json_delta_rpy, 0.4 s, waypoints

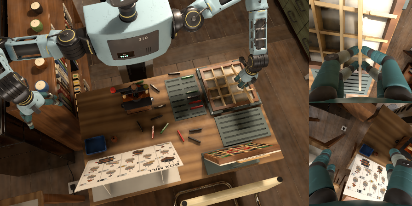R 285 -393 353, 0 0 -100, -50 87 0, 112, tips 19 -66 131, 19 66 131, -19 66 131, -19 -66 131. L 248 507 70, 1 1 -100, -13 99 0, 0, tips 19 7 130, 19 -9 131, -19 -9 131, -19 7 130. Base. Camera 686 -37 1232, -35 6 -93, 23 97 -2

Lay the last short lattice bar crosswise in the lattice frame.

{"right": {"position": {"x": 0.4, "y": 0.1, "z": 0.0}, "ring": {"ring_x": 0.0, "ring_y": 0.1, "ring_z": 0.0}}, "left": {"position": {"x": -30.5, "y": 5.3, "z": -18.4}, "rotation": {"roll": -0.3, "pitch": 0.5, "yaw": -7.6}, "thumb": {"thumb_x": 0.0, "thumb_y": -27.0, "thumb_z": -18.0}, "index": {"index_x": 0.0, "index_y": 40.3, "index_z": -35.5}, "middle": {"middle_x": 0.0, "middle_y": 42.3, "middle_z": -36.6}, "ring": {"ring_x": 0.0, "ring_y": -39.0, "ring_z": -33.0}}, "base": {"forward": -0.2, "left": 0.1, "turn_left": 0.0}}
